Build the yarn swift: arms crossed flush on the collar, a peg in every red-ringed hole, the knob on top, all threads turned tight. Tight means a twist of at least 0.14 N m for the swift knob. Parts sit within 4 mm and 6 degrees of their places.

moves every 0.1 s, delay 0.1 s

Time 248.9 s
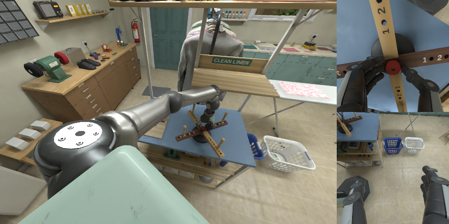C546 R651610186522573564597489479126t500425645i523574647m500574647r477574647e563537114 L568671377500600500402500480040t500530645i523473646m500472647r477473647e505583347 E542546

L498500500500447500500e503501497
L499499500501446499500
L499498500501450499500
L498499499500469500500
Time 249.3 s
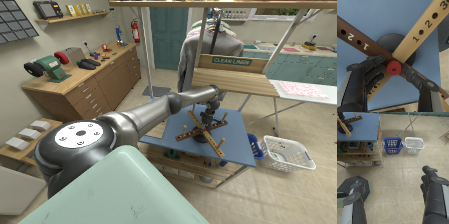C546 R651610186522573564597489479126t500425645i523574647m500574647r477574647e563537114 L568671377500600500447500415040t500530645i523473646m500472647r477473647e505584347 E542546

L498500499500489500500
hold
L498499500
Lt500498500i500501500m500502500r500502500
Lt500495500i500504500m500505500r500505500
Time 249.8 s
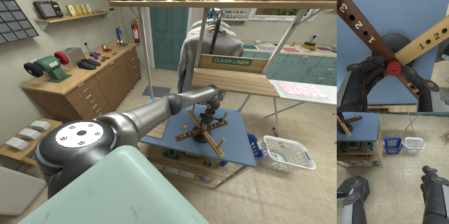C546 R651610186522573564597489479126t500425645i523574647m500574647r477574647e563537114 L568671377500600500463500407040t500530645i523473646m500472647r477473647e505585346 E542546

Lr500505500
Lt500495500i500504500m500505500r500505500
Lt500500499i500504500m500504500
Lt500493498i500502500m500503499r500503499
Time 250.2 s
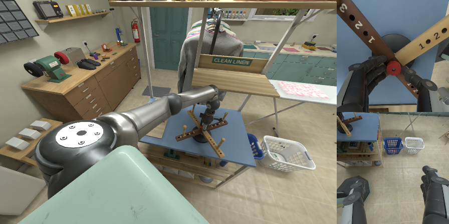C546 R651610186522573564597489479126t500425645i523574647m500574647r477574647e563537114 L568671377500600500463500407032t500526645i523477646m500477647r477478647e505585346 E542546

Lt500484495i500506499m500506498r500507498
Lt500483495i500505498m500506498
L499499500500504500500t500484495i500505498m500506498r500505498
L500499501500522500500m500508498r500503499
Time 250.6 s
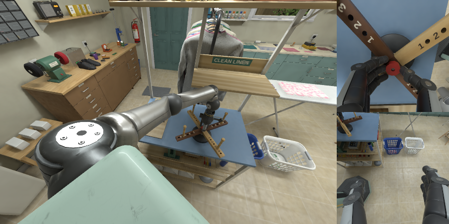C546 R651610186522573564597489479126t500425645i523574647m500574647r477574647e563537114 L568671377499600500462500408028t500523644i523482645m500478646r477484645e505585346 E542546

L500499502500542500500t500484494i500504499m500511497r500504499
L500499502500552500500t500486495i500503500
L501499502500554500500t500487496i500502500m500510498r500501500
L501499502499554500500t500489497i500499501m500509498r500499501
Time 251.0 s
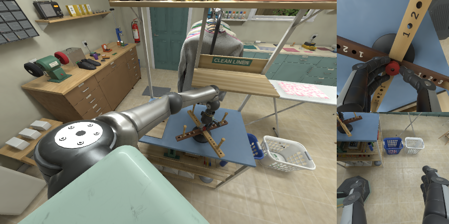C546 R651610186522573564597489479126t500425645i523574647m500574647r477574647e563537114 L568671377499600500415500447027t500522644i523486644m500478646r477488644e505584347 E542546

L501498501499554500500t500491497i500498501m500507499r500498501
L501499500500554500500t500492498i500497501m500506499r500497501
L501499500500554500500t500494498i500497501m500505499r500497501
L501499500500554500500t500495499i500497501m500504499r500497501
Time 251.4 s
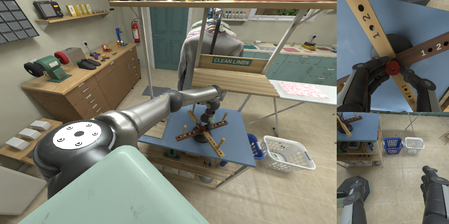C546 R651610186522573564597489479126t500425645i523574647m500574647r477574647e563537114 L569671377500600500403500526028t500523645i523484645m500478646r477486645e505581347 E542546

L500499499500554500500
L500499499500555500500t500495499i500498500m500505499r500498500
L500499499500555501500
L499499499500553501500r500499500e504489501
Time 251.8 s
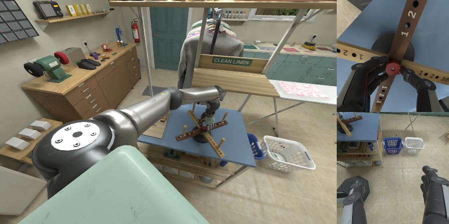C546 R651610186522573564597489479126t500425645i523574647m500574647r477574647e563537114 L569671377500600500453500588028t500523645i523481646m500478646r477483646e505579348 E542546

L498500499499553500500m500506499
L498499499499554500500t500494498i500501500r500501500
L498499499500553500500t500493498m500507499
L497500499500553501500
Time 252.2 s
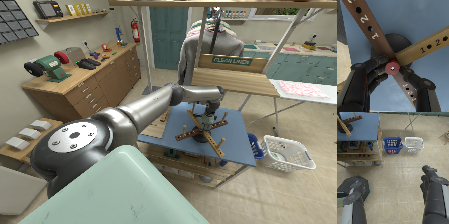C546 R651610186522573564597489479126t500425645i523574647m500574647r477574647e563537114 L569671377500600500532500595028t500523645i523481646m500478647r477483645e505574349 E542546

L497500499500553501500t500494498
L497500500500553500500m500505498
L497500500500554500500t500495499m500504499
L497500500500554500500t500496499i500499500r500499500
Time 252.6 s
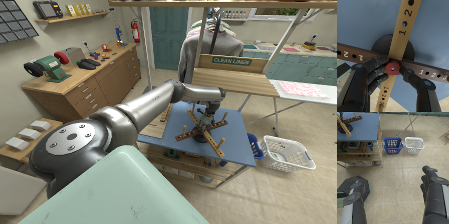C546 R651610186522573564597489479126t500425645i523574647m500574647r477574647e563537114 L569671376500600500591500542028t500523645i523482646m500478647r477484645e506570350 E542546

L497499501500553500500m500506499
L497499501499553501500
L497500501500553501500
L498500501500554500500t500494498
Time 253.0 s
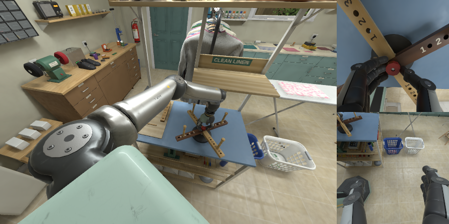C546 R651610186522573564597489479126t500425645i523574647m500574647r477574647e563537114 L568671377499600500593501463028t500523645i523481646m500478647r477483645e507566350 E542546

L497499501500553500500i500501500r500501500
L498499501500554500500t500493498
L498499502500550500500
L498499502500531500500
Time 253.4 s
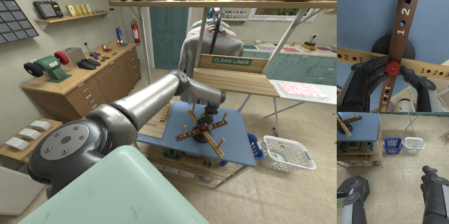C546 R651610186522573564597489479126t500425645i523574647m500574647r477574647e563537114 L568671377500600500537500407028t500523645i523481646m500478647r477483645e508561350 E542546

L498499501500511500500
Lt500494498
hold
Lt500496499m500504499
Lt500498500m500501500
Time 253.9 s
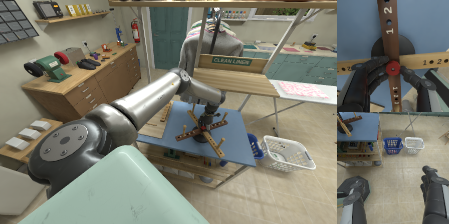C546 R651610186522573564597489479126t500425645i523574647m500574647r477574647e563537114 L568671377500600500519500402028t500524645i523482646m500478647r477484645e509559349 E542546

Lt500501500m500499500
Li500499500r500499500
Lt500501500i500498500m500499500r500498500
Lm500498500
Lt500502500i500496500m500496500r500496500
Lt500505500i500494501m500495500r500492501
Lt500506500i500493501r500492501
Lt500504500r500493501
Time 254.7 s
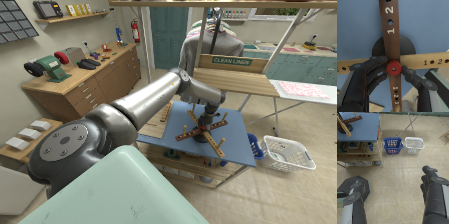C546 R651610186522573564597489479126t500425645i523574647m500574647r477574647e563537114 L568671377500600500520500402035t500528645i523478646m500475647r477480646e509559349 E542546

Lt500500499
hold
L499499499500496500500i500499500
L499500500500478500500t500499500
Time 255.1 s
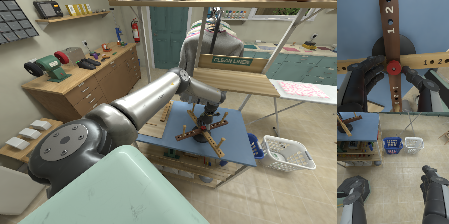C546 R651610186522573564597489479126t500425645i523574647m500574647r477574647e563537114 L568671377500600500520500402040t500530645i523473646m500472647r477473647e509559349 E542546

L499500500500459500500
L498500500500450499500
L498499500501448499500
L498499500501448500500
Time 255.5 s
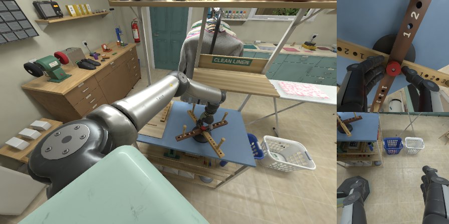C546 R651610186522573564597489479126t500425645i523574647m500574647r477574647e563537114 L568671377500600500566500425039t500529645i523473647m500472647r477473647e508562350 E542546

L499499500500448500500
L499500499500448499500
L499500499501449499500
L499499500501449500500
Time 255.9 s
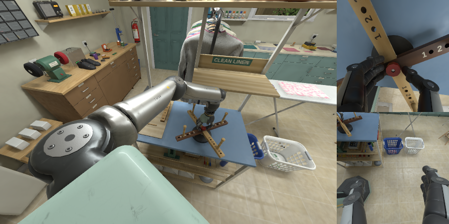C546 R651610186522573564597489479126t500425645i523574647m500574647r477574647e563537114 L568671377500600500600500495039t500529645i523473647m500472647r477473647e506568350 E542546

L498499500500449500500
L499499500500448499500
L498500500500448499500
L498499500500448499500
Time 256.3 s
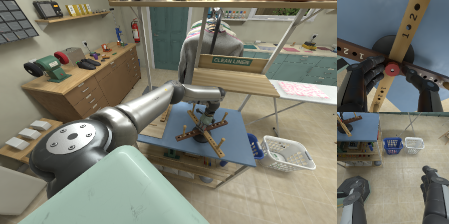C546 R651610186522573564597489479126t500425645i523574647m500574647r477574647e563537114 L568671377500600500574500567039t500529645i523473647m500472647r477473647e506572350 E542546

L498499499500448500500
L499499500500448500500
L499500499501448499500
L498499499501449499500
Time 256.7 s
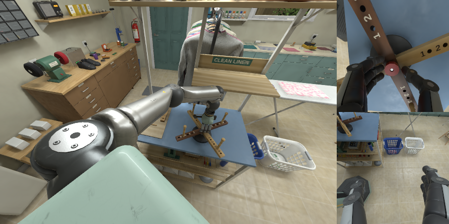C546 R651610186522573564597489479126t500425645i523574647m500574647r477574647e563537114 L569671377500600500503500600039t500529645i523473647m500472647r477473647e506576349 E542546

L498499500500452500500
L498499500500470500500
hold
hold
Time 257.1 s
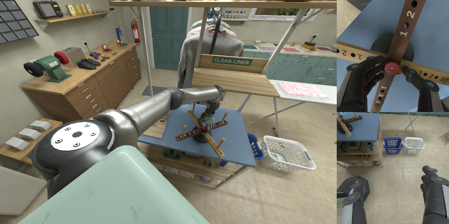C546 R651610186522573564597489479126t500425645i523574647m500574647r477574647e563537114 L568671377499600500442500582039t500529645i523473647m500472647r477473647e505579348 E542546

hold
Lt500497500i500503500m500505499r500503500
Lt500493500i500507500m500506499r500507500
Lt500490500i500510500m500506500r500505500
Lt500495500i500505500m500501500r500505500
